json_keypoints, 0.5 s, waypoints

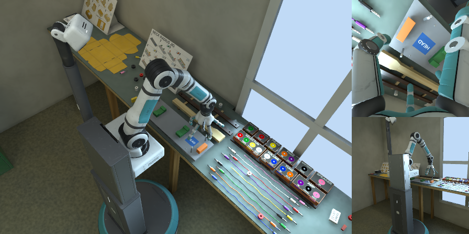R 469 -104 137, 0 -1 -100, 31 95 -1, 136, tips 0 -75 146, 112 -37 130, 45 62 146, -45 62 147, -112 -37 130. Base. Camera -333 -663 1446, 44 44 -78, 73 -68 3
{"arm": {"points": [469.7, -103.6, 256.7, 445.3, -178.5, 137.3, 493.1, -30.2, 136.2], "thumb": [0.0, -75.4, 146.4], "index": [112.4, -36.7, 129.6], "middle": [44.9, 61.6, 146.5], "ring": [-44.8, 61.7, 146.5], "little": [-112.4, -36.7, 129.6]}, "base": [0.0, 0.0, 0.000]}

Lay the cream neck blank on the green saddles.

{"arm": {"points": [550.2, -17.6, 259.6, 500.5, -54.0, 139.7, 599.8, 18.8, 139.6], "thumb": [0.0, -63.2, 146.6], "index": [112.6, -36.8, 129.6], "middle": [32.3, 44.5, 146.6], "ring": [-32.2, 45.1, 146.6], "little": [-112.6, -36.9, 129.4]}, "base": [0.0, -0.3, 0.000]}
